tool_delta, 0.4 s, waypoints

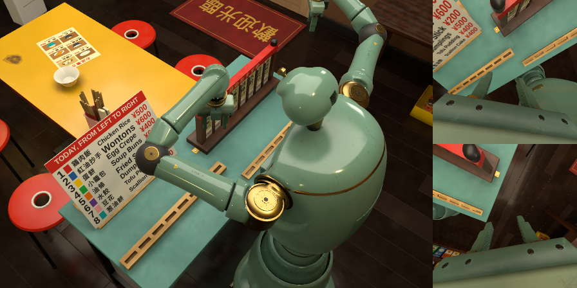R 391 1022 1367, 1 100 0, 2 -1 100, 53. L 0 1023 835, -1 100 0, 100 1 6, 53. Base. Camera 2119, 0 80 60, 100 -1 0

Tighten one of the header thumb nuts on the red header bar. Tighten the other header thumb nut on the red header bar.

done
